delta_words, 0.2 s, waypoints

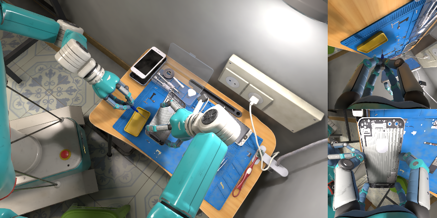R 37 655 207, -50 82 28, 15 40 -90, 96, tips 0 -55 124, 53 0 124, 0 54 123, -56 0 124. L -81 689 284, 64 68 -35, 32 17 93, 4, tips 0 9 123, 8 0 123, 0 -9 123, -10 0 124. Base. Camera 785, 4 93 36, 100 -5 0

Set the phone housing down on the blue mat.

R right 0 close 15t500516500i473500497m500471497r529500498 L left 5 up 29 away 10 close 4t500493496i488502493m501512493r513502493 B500500500
